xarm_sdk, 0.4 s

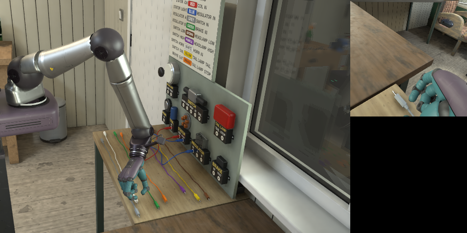R 330 -373 36, 13 -42 -90, -92 -39 5, 13, tips 17 27 106, 18 66 108, 6 43 74, -10 40 66, -21 39 60. Base. Camera -85 -1220 742, 49 78 -39, 86 -50 7
arm.set_servo_cartesian([329.9, -372.7, 35.7, 176.7, -25.9, -65.3])
arm.set_gripper_position(111)
arm.move_thumb(17.3, 27.4, 106.2)
arm.move_index(17.6, 66.3, 107.8)
arm.move_middle(6.3, 43.5, 74.3)
arm.move_ring(-9.9, 40.1, 65.9)
arm.move_little(-21.1, 38.7, 60.0)
base.move(0.0, 0.0, 0.0)

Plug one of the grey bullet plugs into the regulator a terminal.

arm.set_servo_cartesian([317.3, -385.3, 26.9, 176.7, -25.9, -65.3])
arm.set_gripper_position(110)
arm.move_thumb(17.3, 27.2, 106.2)
arm.move_index(16.8, 66.6, 107.7)
arm.move_middle(6.3, 43.5, 74.4)
arm.move_ring(-9.9, 40.1, 65.8)
arm.move_little(-20.9, 38.6, 60.1)
